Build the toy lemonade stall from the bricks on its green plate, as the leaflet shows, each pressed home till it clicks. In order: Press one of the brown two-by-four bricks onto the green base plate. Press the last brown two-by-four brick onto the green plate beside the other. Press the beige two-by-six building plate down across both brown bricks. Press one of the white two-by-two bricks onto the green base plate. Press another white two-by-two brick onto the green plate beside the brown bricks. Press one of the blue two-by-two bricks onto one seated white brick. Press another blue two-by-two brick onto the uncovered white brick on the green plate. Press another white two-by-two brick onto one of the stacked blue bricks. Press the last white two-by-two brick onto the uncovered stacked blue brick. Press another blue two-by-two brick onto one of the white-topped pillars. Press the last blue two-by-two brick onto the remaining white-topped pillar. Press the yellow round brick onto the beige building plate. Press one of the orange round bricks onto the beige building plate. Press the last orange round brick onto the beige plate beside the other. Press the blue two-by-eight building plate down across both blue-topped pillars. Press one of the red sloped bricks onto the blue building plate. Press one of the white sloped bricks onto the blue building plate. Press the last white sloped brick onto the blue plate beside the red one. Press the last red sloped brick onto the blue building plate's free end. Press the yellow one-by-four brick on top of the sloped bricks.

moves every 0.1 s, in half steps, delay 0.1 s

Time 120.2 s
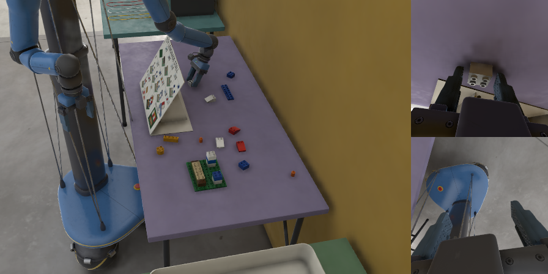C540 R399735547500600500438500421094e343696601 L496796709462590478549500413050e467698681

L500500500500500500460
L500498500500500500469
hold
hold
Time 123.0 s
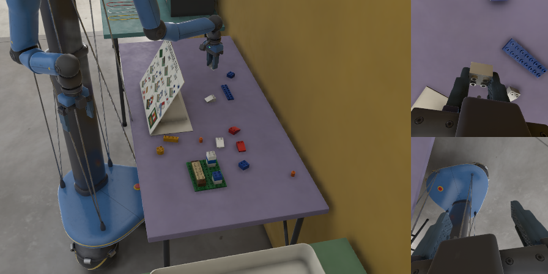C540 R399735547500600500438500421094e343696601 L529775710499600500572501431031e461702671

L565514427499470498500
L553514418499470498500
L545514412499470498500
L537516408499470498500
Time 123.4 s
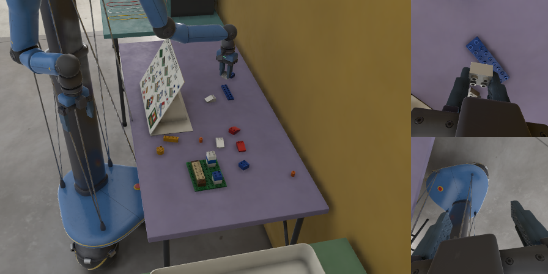C540 R399735547500600500438500421094e343696601 L541778695500600500585500447031e468700668

L529516407500470500500
L517516404500470500500
L508516403497470499500
L495516405497468499500
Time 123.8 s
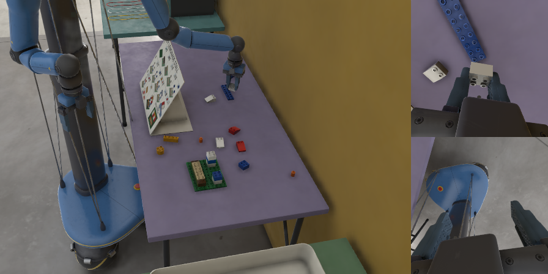C540 R399735547500600500438500421094e343696601 L547782674500600501595500468031e471700662

L483514409500468500500
L475514424500472500500
L473514442497476499500
L474512460497482499500
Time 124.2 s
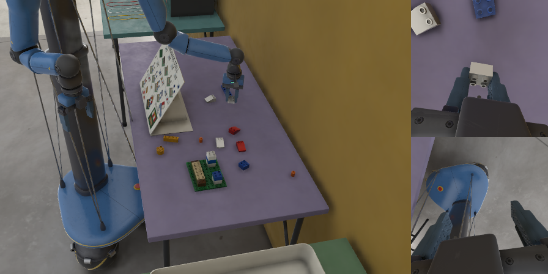C540 R399735547500600500438500421094e343696601 L543785655500600501600500490031e466701657

L481510475500488500500
L490506489500494500500
hold
hold
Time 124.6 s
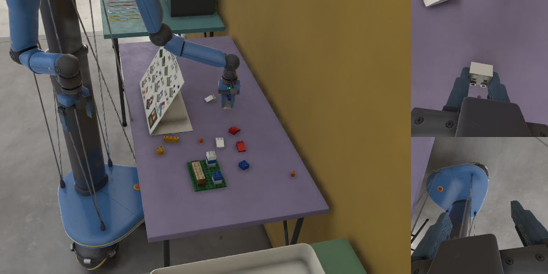C540 R399735547500600500438500421094e343696601 L539787650501600501600499498031e464702656

hold
L501502496487500500500
L500504494475500502500
L500504494471500501500
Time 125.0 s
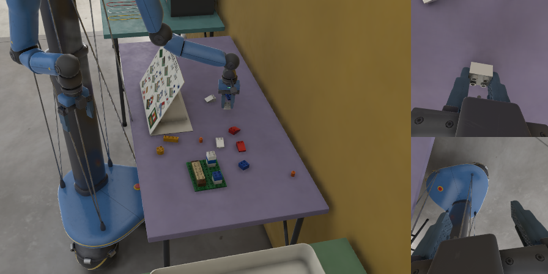C540 R399735547500600500438500421094e343696601 L539788649500600491600500498031e464702657

L500506494468500500500
L500506494469500502500
L499504492471500501500
L499502492471500501500
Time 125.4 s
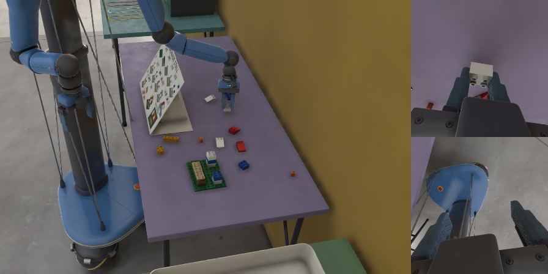C540 R399735547500600500438500421094e343696601 L539789648500595468600500498031e467701660

L500504494473500500500
L499512496483500499500
L500522500
L500524500
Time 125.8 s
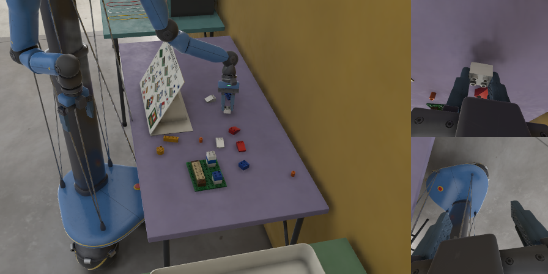C540 R399735547500600500438500421094e343696601 L539793647500590456600500498031e471699663

L500520500
L500516500
L498512501500500500518
hold
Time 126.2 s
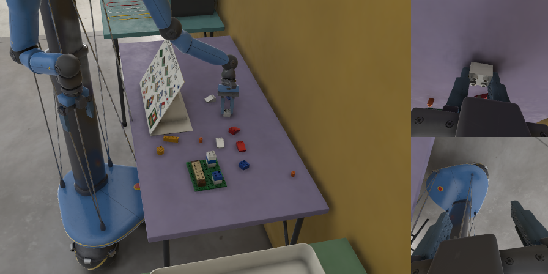C540 R399735547500600500438500421094e343696601 L539796647500590456600500498031e474698663

hold
L500500500
hold
L500500500
L500498500
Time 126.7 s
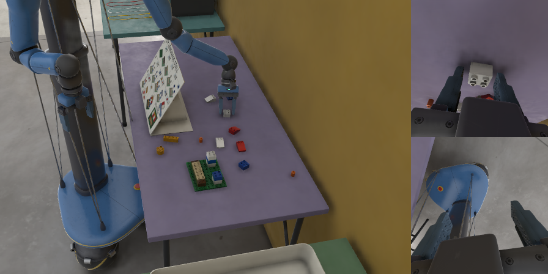C540 R399735547500600500438500421094e343696601 L539796647500590456600500498049e474698663

L500488500
L500480500503500501500
L498482501513500500500
L498488501525500500500
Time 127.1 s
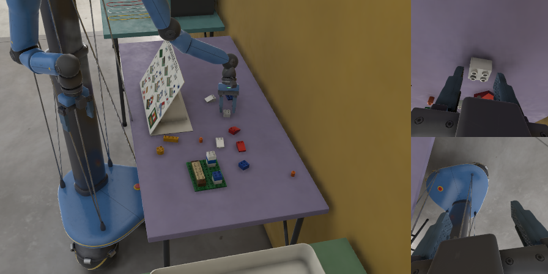C540 R399735547500600500438500421094e343696601 L539793647499593462600500498049e471700662

L501490502529500499500
L501490502529500499500
L499490504529500499500
L499488504529500499500
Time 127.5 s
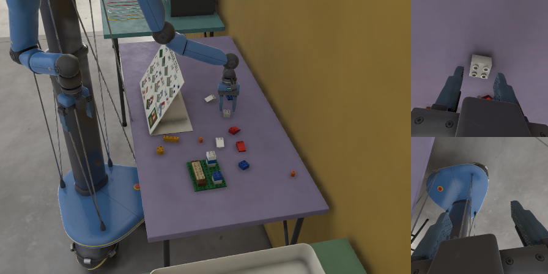C540 R399735547500600500438500421094e343696601 L539791648500598482600500498049e466701658

L501488504529500499500
L501490504527498500500
L499494503517500501500
hold
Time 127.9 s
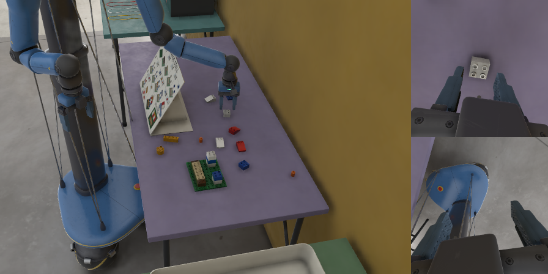C540 R399735547500600500438500421094e343696601 L539788648500600500600500499049e465702655

L500498500500500500500
hold
L500502500
L499514498
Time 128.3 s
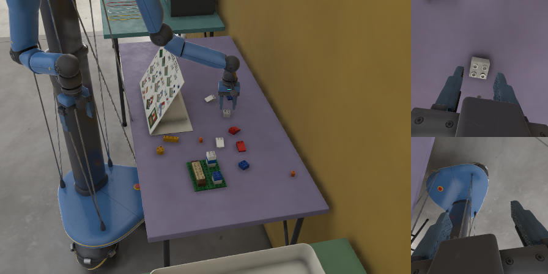C540 R399735547500600500438500421094e343696601 L539789648500600500600500499049e465702655

L499524498
L500528500
L500528500
L500522500
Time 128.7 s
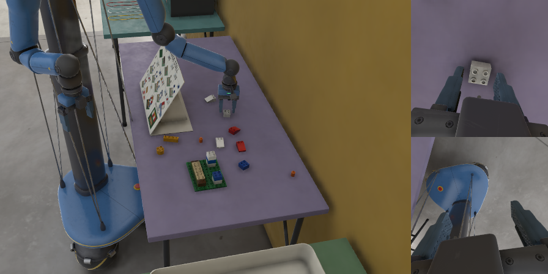C540 R399735547500600500438500421094e343696601 L539795648500600500600500499049e468701655

L500516500
hold
hold
L500500500500500500460
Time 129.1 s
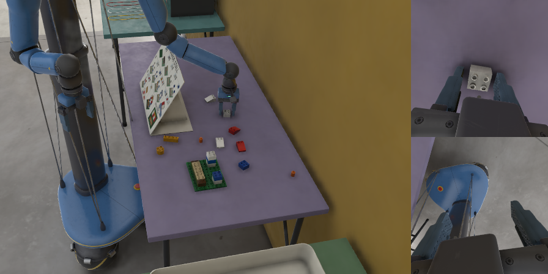C540 R399735547500600500438500421094e343696601 L539797648500600500600500499049e469700655

L500500500500500500460
L500498500500500500460
L500500500500500500460
L500500500
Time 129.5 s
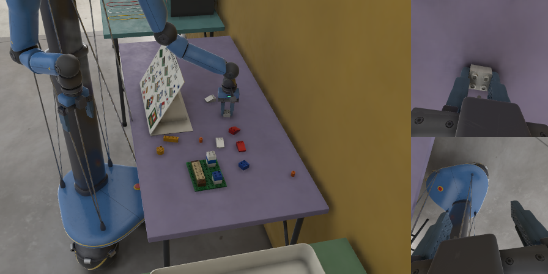C540 R399735547500600500438500421094e343696601 L539797648500600500600500499031e469700655

hold
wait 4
L500478500
L499456496
L497450484500504500500
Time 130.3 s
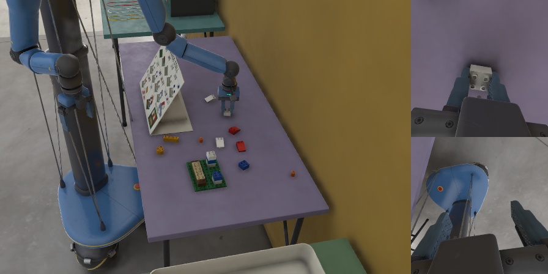C540 R399735547500600500438500421094e343696601 L540792648500600500600500499031e466701655

L495452470500510500500
L491456446501520502500
L490462423501526502500
L490464411500530500500
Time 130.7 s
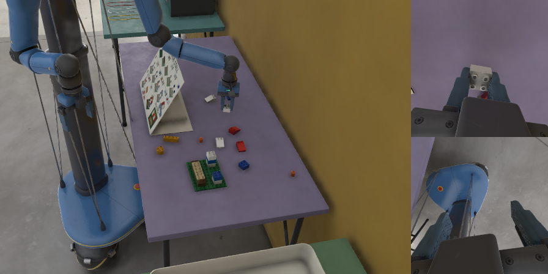C540 R399735547500600500438500421094e343696601 L538782636500600501599500485031e462702653

L490462404498532501500
L488460405498534501500
L488460405500534500500
L488462405500532500500
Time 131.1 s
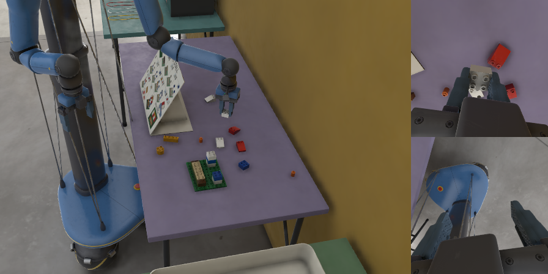C540 R399735547500600500438500421094e343696601 L535773615501600501592500460031e463702647

L488462405498532501500
L491460406498532501500
L489460407501532502500
L488460405501532502500
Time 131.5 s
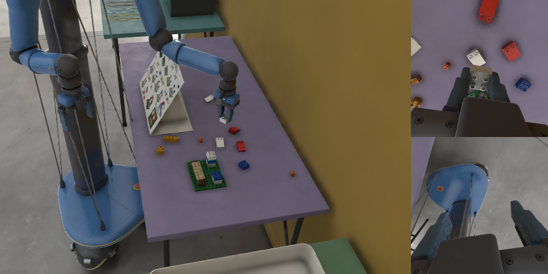C540 R399735547500600500438500421094e343696601 L533764594501600501579500438031e467699639

L488460405498534501500
L489462407498534501500
L488460405500532500500
L488460405500532500500
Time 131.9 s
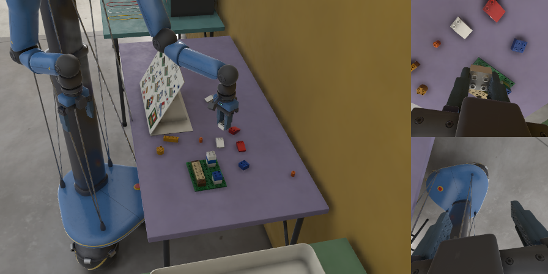C540 R399735547500600500438500421094e343696601 L530756572501600501560500420031e472693627

L488460405498532501500
L489462407498532501500
L490462411500530500500
L492466423500526500500
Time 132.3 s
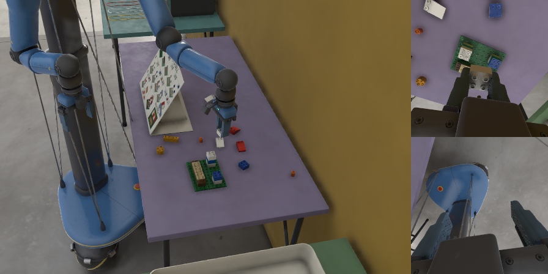C540 R399735547500600500438500421094e343696601 L528747551500600501539500408031e476684613

L492472435498522501500
L493480454498516501500
L496484468500512500500
L499492484
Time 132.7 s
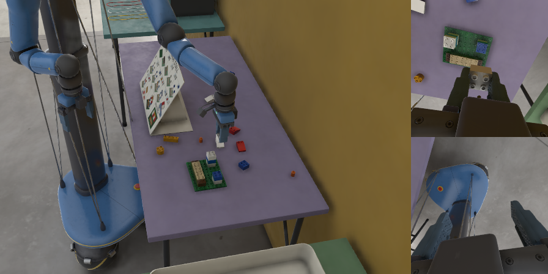C540 R399735547500600500438500421094e343696601 L526743540500600500526500403031e479676604

hold
hold
hold
R500502500 L498502501
R500512500e500512500 L498510501e499516503
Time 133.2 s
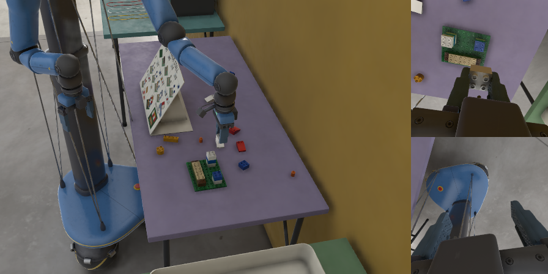C540 R399736547500600500438500421094e343696601 L526743539500600500526500403031e479675603

R500524500e500526500 L500524500e499530503
R500534500e500538500 L500536500e499540503
R500544500e498540501 L502544499e500542500
R500554500e497540503 L500554500e500542500
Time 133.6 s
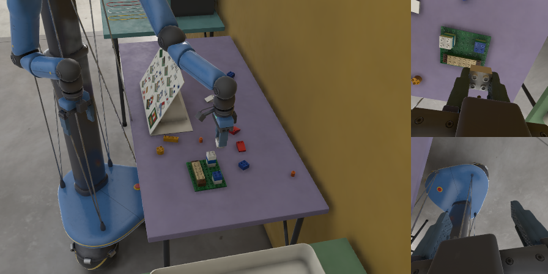C540 R399744547500600500438500421094e343704601 L526750540500600500526500403031e479683603

R500550500e499540503 L500550500e500542500
R500542500e500540500 L500542500e499544503
R498540501e500540500 L500538500e499542503
R498540501e500540500 L500538500e501542502
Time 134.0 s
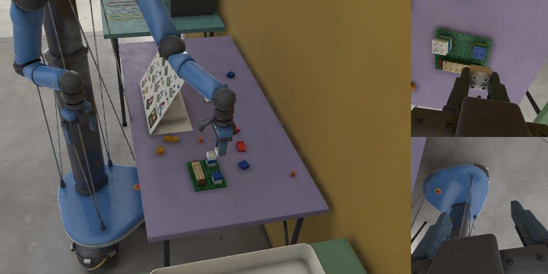C540 R399753547500600500438500421094e343713601 L526760540500600500526500403031e479692603

R500540500e500542500 L500538500e500542500
R500540500e500542500 L500542500e500542500
R500540500e500542500 L500540500e499542503
R500542500e500540500 L500540500e499542503
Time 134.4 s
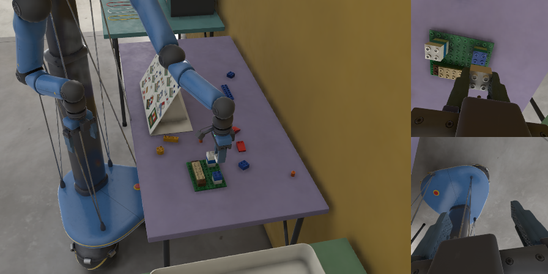C540 R399763547500600500438500421094e343722601 L526770540500600500526500403031e479702603

R500540500e500540500 L500540500e501542502
R501538502e500542500 L500540500e500542500
R501534502e499542498 L500536500e499544503
R500528500e503542497 L500528500e499544503
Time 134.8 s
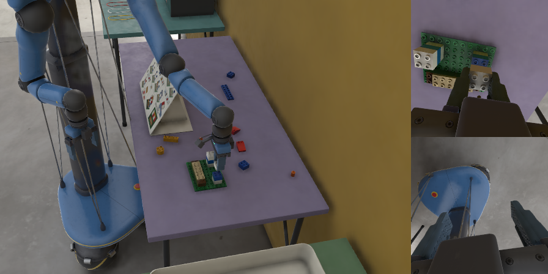C540 R399772547500600500438500421094e343732601 L526779540500600500526500403031e479711603

R500516500e504528499 L500516500e499528503
R500506500
hold
hold
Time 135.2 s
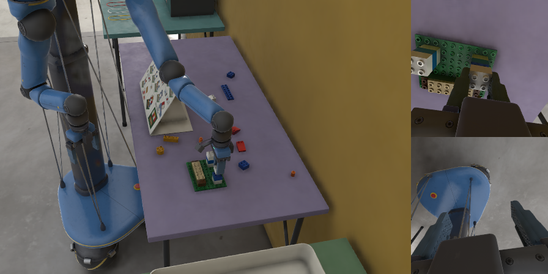C540 R399774547500600500438500421094e343736601 L526781539500600500526500403031e479715603

hold
L496506499500502500500
L492510501500504500500
L494512500
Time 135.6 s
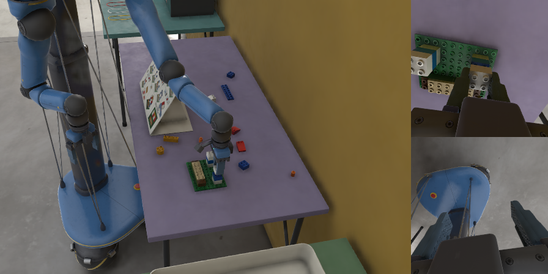C540 R399775547500600500438500421094e343735601 L525783540500600500524500403031e478715604

L498512501
L500510500
L503508501
L503504501
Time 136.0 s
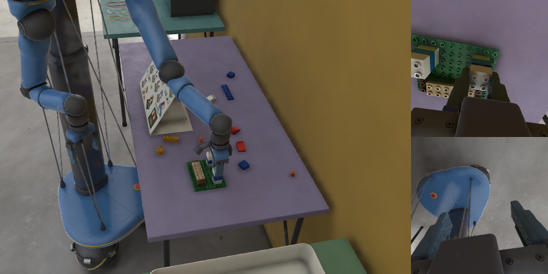C540 R399774547500600500438500421094e343735601 L525785540500600500524500403031e478715603

L500506500
L500508500
L500512500
L500518500
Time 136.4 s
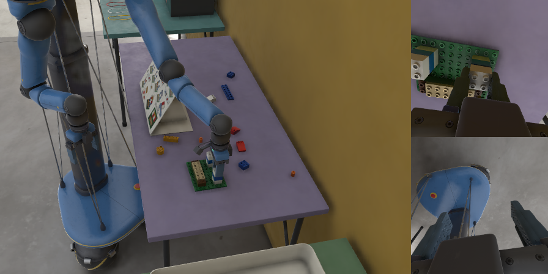C540 R399774547500600500438500421094e343735601 L525785540500600500524500403031e479714603

L498524501
L498524501
L498528501
R503500497
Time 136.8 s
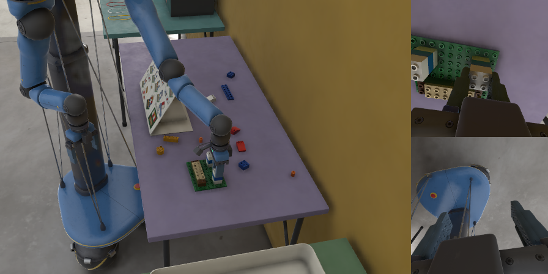C540 R399774548500600500438500421094e343735601 L525785540501600500524500403031e479713602

hold
L499520503
L499512503
L498510501
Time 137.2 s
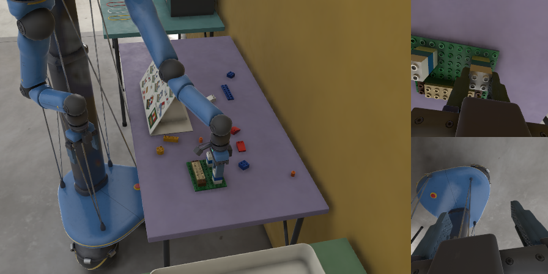C540 R399774547500600500438500421094e343736601 L525785540501600500524500403031e479714603

hold
hold
L498510501500500500512
hold
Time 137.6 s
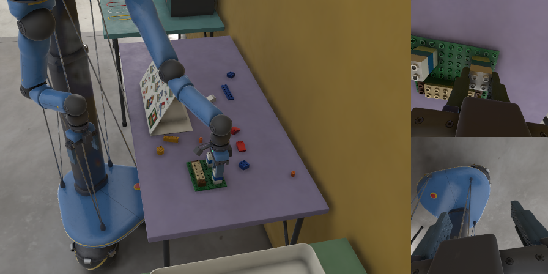C540 R399774547500600500438500421094e343736601 L525785539501600500524500403031e479714603

hold
hold
hold
hold
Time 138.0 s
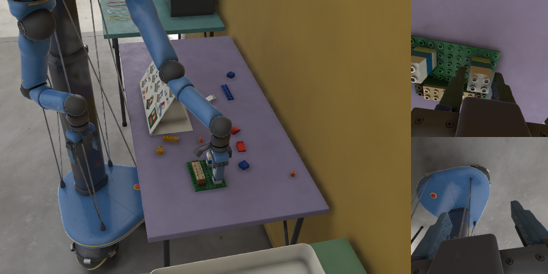C540 R399774547500600500438500421094e343736601 L525787539500600500524500403043e478715603

hold
hold
hold
L500498500
R500490500e500488500 L500488500e500490500
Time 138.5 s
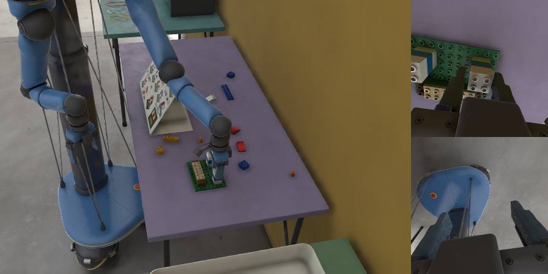C540 R399774547500600500438500421094e343735601 L525787540501600500524500403043e478715603

R500472500e500472500 L500474500e500472500
R500458500e500462500 L500458500e500462500
R498452501e502460499 L501452502e501462502
R500454500e502460499 L501454502e501462502
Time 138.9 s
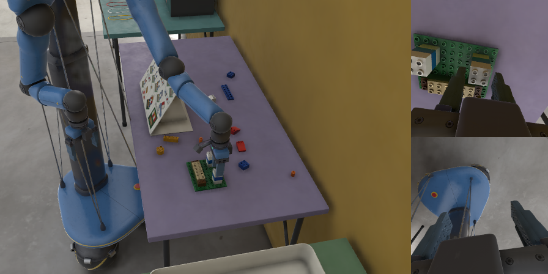C540 R399766547500600500438500421094e344728601 L525778540501600500524500403043e478708604

R500460500e500460500 L500460500e500460500
R500470500e496460501 L500470500e502460499
R500486500e497470503 L500484500e502472499
hold
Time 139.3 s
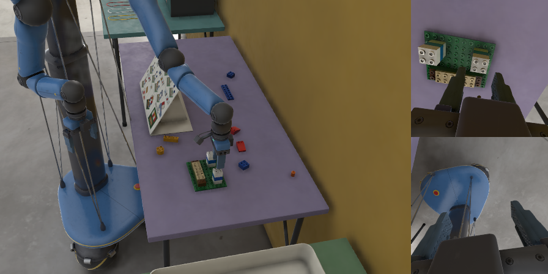C540 R399759547500600500438500421094e343720601 L525771540501600500524500403043e478699603

hold
hold
hold
L516502516500498500500
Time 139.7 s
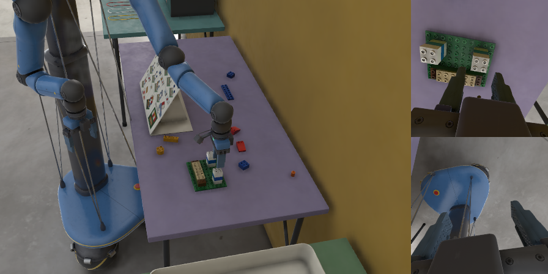C540 R399759547500600500438500421094e343720601 L525772540501600500524500403043e478699603

L536504533500496500507
L553504548500494500500
L564506561500492500500
L571508571500490500500
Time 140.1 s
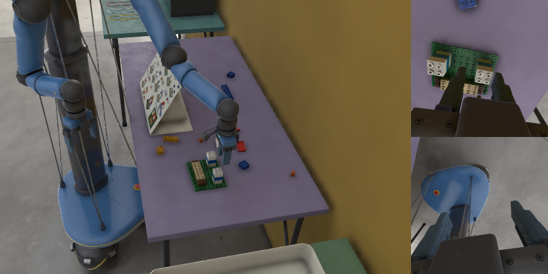C540 R399759547500600500438500421094e343720601 L534772548501600500528500404043e483700608

L573508575500490500500
L570508578500492500500
L568506581500492500500
L565508584500490500500
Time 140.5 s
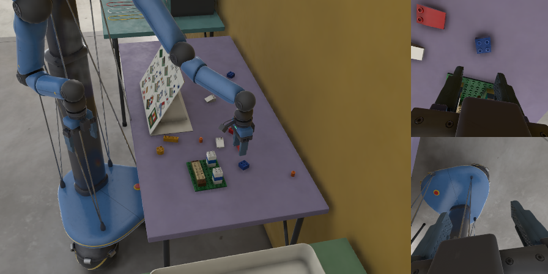C540 R399759547500600500438500421094e343720601 L550774565500600500534500406050e491700616

L561508585500490500500
L556508587500492500500
L552506590501492497500
L547508594501490497500
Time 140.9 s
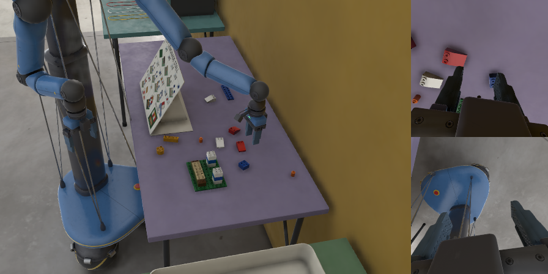C540 R399759547500600500438500421094e343720601 L564776584500600500541500409050e497700625

L543508595500490500500
L538506599500492500500
L533506601500492500500
L526508601502492499500
